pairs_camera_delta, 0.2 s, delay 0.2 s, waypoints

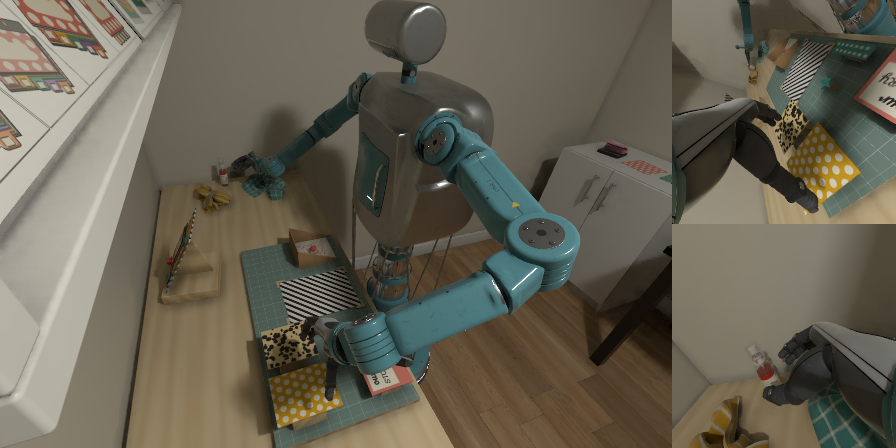R -439 -239 1424, -91 36 20, -10 -65 75, 50, tips 15 14 124, 21 79 125, 4 79 125. L -36 272 650, -35 82 46, 33 57 -76, 96, tips 15 22 118, 21 -113 120, 4 -113 122. Base. Camera 1550, 3 -81 -59

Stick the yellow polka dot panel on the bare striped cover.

R: position x=+41 y=-10 z=-69 rotation rx=+6.9 ry=-21.7 rz=-13.5 grip=+1 thumb thumb_x=+0 thumb_y=+0 thumb_z=+0 index index_x=+0 index_y=+0 index_z=+0 middle middle_x=-1 middle_y=+0 middle_z=+0 | L: position x=-8 y=+19 z=+1 rotation rx=+1.4 ry=+2.2 rz=-2.8 thumb thumb_x=+0 thumb_y=-7 thumb_z=+3 index index_x=+0 index_y=+4 index_z=+2 middle middle_x=+0 middle_y=+3 middle_z=+1 | base forward=+1 left=+0 turn_left=+0.0
